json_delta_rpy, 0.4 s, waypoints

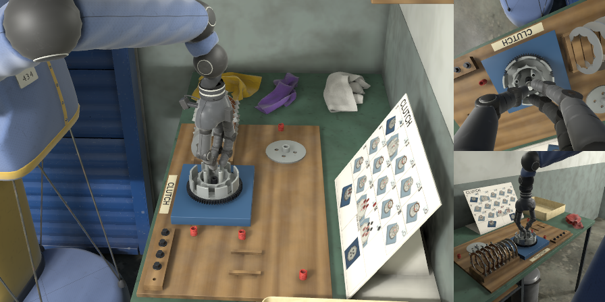R 662 -99 928, 1 0 -100, 25 97 0, 0, tips 0 -12 177, 15 12 178, -15 9 177. Base. Camera 1049 -1318 1805, -23 80 -56, 96 26 -3

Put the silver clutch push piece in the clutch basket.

{"arm": {"position": {"x": -0.2, "y": -1.8, "z": -5.8}, "thumb": {"thumb_x": 0.0, "thumb_y": 2.3, "thumb_z": -0.5}, "index": {"index_x": 0.0, "index_y": -4.7, "index_z": -1.9}, "middle": {"middle_x": 0.0, "middle_y": 0.1, "middle_z": 0.0}}}
